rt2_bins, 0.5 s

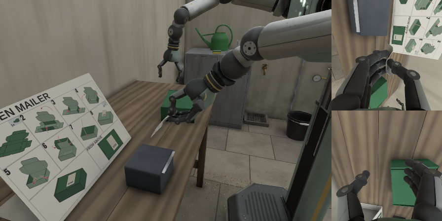R 673 -128 146, 13 1 -99, -99 -5 -14, 82, tips 0 -50 145, 23 49 147, 0 49 147, -23 49 147. L 548 391 173, 70 -4 -71, 71 -6 70, 0, tips 0 9 144, 23 -4 146, 0 -7 147, -23 -2 146. Base. Camera 441 959 460, 21 -88 -43, -97 -22 -1

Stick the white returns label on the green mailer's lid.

0 128 128 128 128 128 128 88 128 128 128 128 128 128 128 128 128 128 128 128 131 36 126 128 128 137 255 128 128 128 128 128 128 128 128 128 128 128 128 128 128 128
